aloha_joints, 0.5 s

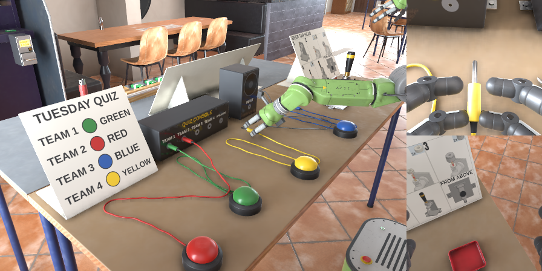R joints 52 -14 70 91 151 132 -153, 437 -521 356, 64 -30 -71, -43 -90 0, 126, tips 18 -74 147, 18 74 147, -18 74 147, -18 -74 147. L joints 31 -17 56 50 42 -62 68, 590 400 31, 68 1 -73, 1 -100 0, 19, tips 18 17 130, 18 -18 130, -18 -12 131, -18 12 131. Torso joints 737. Base. Camera 16 1352 546, 58 -68 -44, -76 -65 0
[0.536, -0.289, 0.977, 0.870, 0.731, -1.078, 1.186, 0.15, 0.018, 0.017, 0.130, 0.018, -0.018, 0.130, -0.018, -0.012, 0.131, -0.018, 0.012, 0.131, 0.907, -0.241, 1.225, 1.588, 2.635, 2.302, -2.663, 1.00, 0.018, -0.074, 0.147, 0.018, 0.074, 0.147, -0.018, 0.074, 0.147, -0.018, -0.074, 0.147, 0.737, 0.000, 0.000, 0.000]

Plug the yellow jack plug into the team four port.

[0.673, -0.011, 0.941, 0.702, 0.870, -1.246, 1.107, 0.15, 0.018, 0.018, 0.130, 0.018, -0.017, 0.131, -0.018, -0.001, 0.125, -0.018, 0.001, 0.125, 0.906, -0.240, 1.225, 1.587, 2.635, 2.302, -2.662, 1.00, 0.018, -0.074, 0.147, 0.018, 0.074, 0.147, -0.018, 0.074, 0.147, -0.018, -0.074, 0.147, 0.737, 0.000, 0.000, 0.000]
